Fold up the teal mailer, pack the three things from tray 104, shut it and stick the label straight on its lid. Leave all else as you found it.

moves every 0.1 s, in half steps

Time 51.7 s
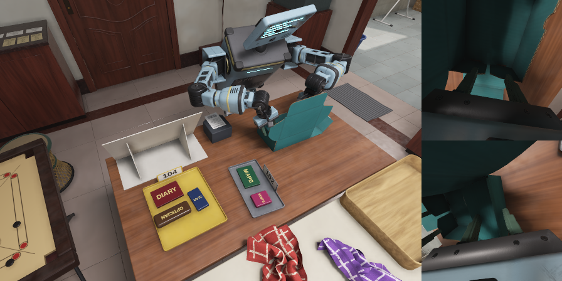C547 R569713461533594503413532462048e480672487 L616710486499600500463499593060e670664541

R507528492474504520500e517482498
R504528491473504518500e517482498
R502528490475504517500e517488498
R500530491477502516500e519494497
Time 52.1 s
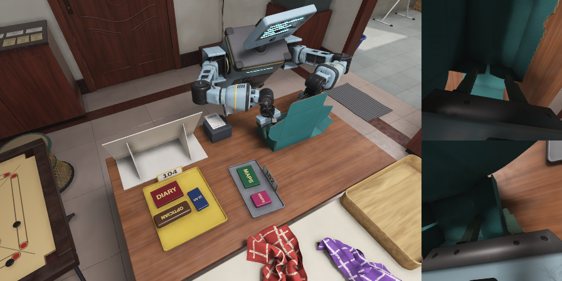C547 R570718460520597484409513461049e484668486 L616710486499600500463499593060e670664541

R500528491477500516500e517490498
R496522491479500508500
R494512492483500502500
R492508493488502499500
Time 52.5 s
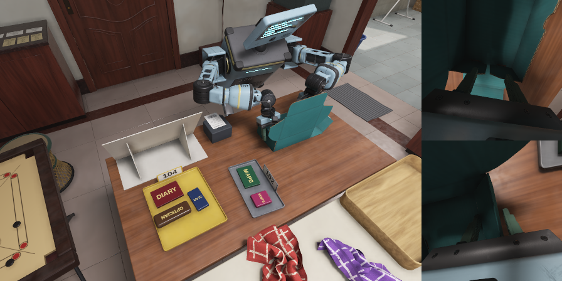C547 R569722459514594469408501460049e485667486 L616710486499600500463499593060e670664541

hold
hold
hold
R495504494500500500460
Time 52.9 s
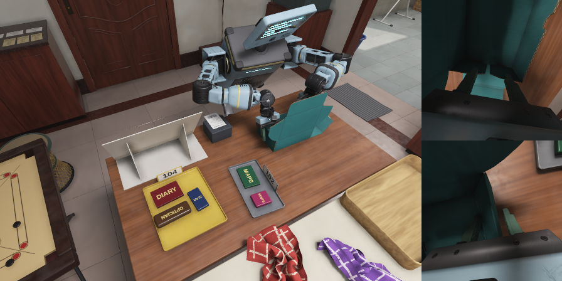C547 R569723458515593467408500460049e485668487 L616710486499600500463499593060e670664541

R491504491497500499500
R490508489
R487512488
R487518488
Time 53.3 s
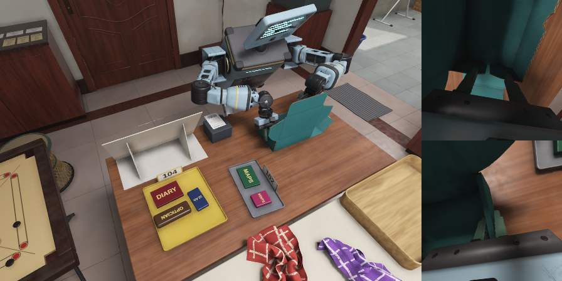C547 R568724458516593466408501460012e483669487 L616710486499600500463499593060e670664541

R494526492
R496538491
R495542494
R495540494501502502497
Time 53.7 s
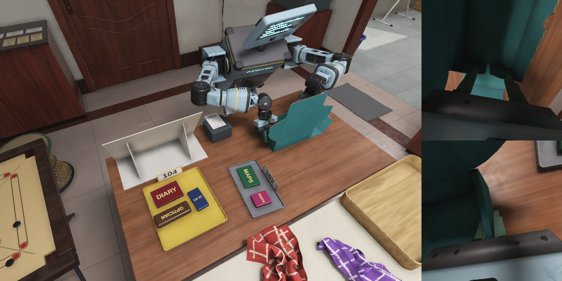C547 R567727457516592465408501460010e482670487 L616710486499600500463499593060e670664541

R495544494
R495540494501500502503
R495538494501500502497
R496538493500500500496
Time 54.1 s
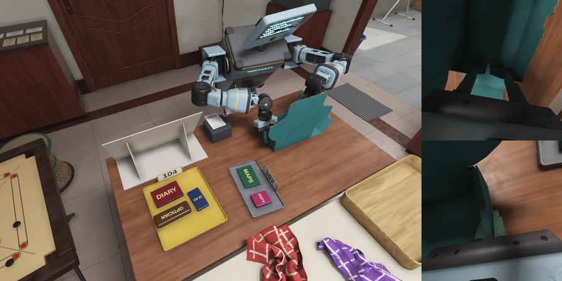C547 R567728458515593467408500460009e483671486 L616710487499600500463499593060e670664541

hold
R496536491497500499497
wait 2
L507496501499486498460
L515466504499470498460
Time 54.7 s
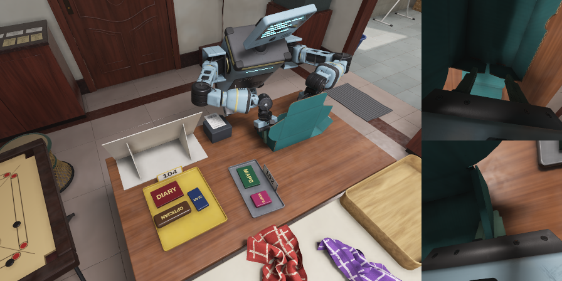C547 R567728458515593467408500460009e483671486 L617708487500600500456500590054e670664541

L528458511497456504460e524476526
L540474518499446507460e539482538
L549494522501442511468
L549498522500444513500
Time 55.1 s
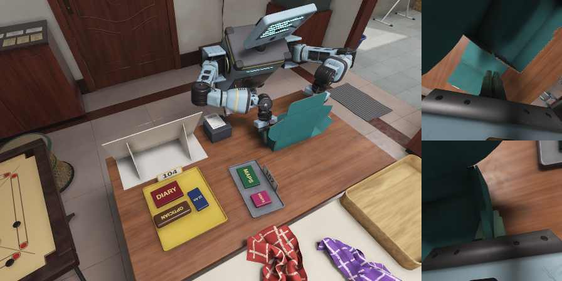C547 R567728458515593467408500460009e483671487 L625703492494600498425496566000e678660549

L550502524501444511500
L550502524501444511500
L549504522502444513500e544508556
L550506520504444513500e538506555
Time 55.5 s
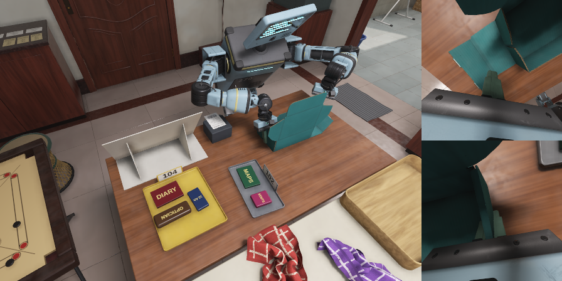C547 R567728458515593467408500460009e483671487 L636703498486599494405489531000e688663560

L551508517504444513500e536512554
L551512513504444516500e535516556
L551518508505446520500e530520552
L553522503505448520500e527520549
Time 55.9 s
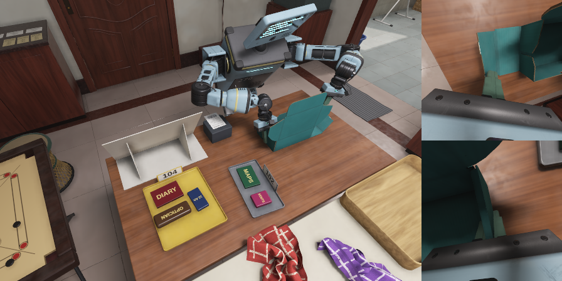C547 R567728457515593467408500460009e483671487 L647706501477597490404476490000e695666572

L551524499507448519500e522518545
L546522497505452520500
L530516496504470513500
L513508496503488505500
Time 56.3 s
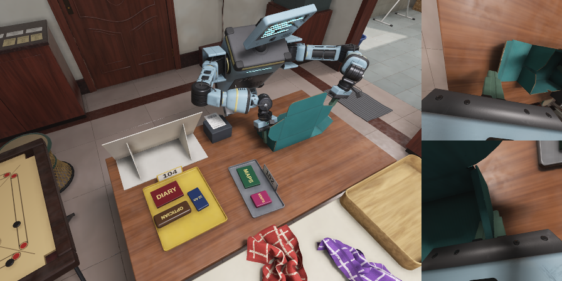C547 R567728457515593467408500460009e483671486 L655709502469594486414466463000e699670581

hold
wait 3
L499504494
L498504492
hold
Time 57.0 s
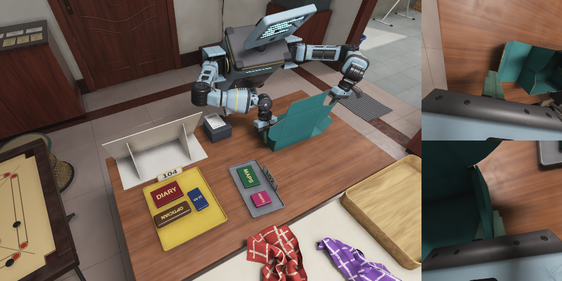C547 R567728457515593467408500460009e483671486 L655709501469594486414466463000e699670580

L500504496
hold
hold
L493534495498500505500
L487564491496498511500
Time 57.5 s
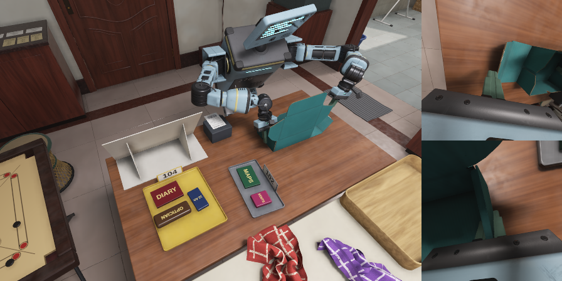C547 R567728457515593467408500460009e483671486 L654711501468593485414464463000e699671581

L478564487496498511500
L469542482496500509500
L463530480
L466528481
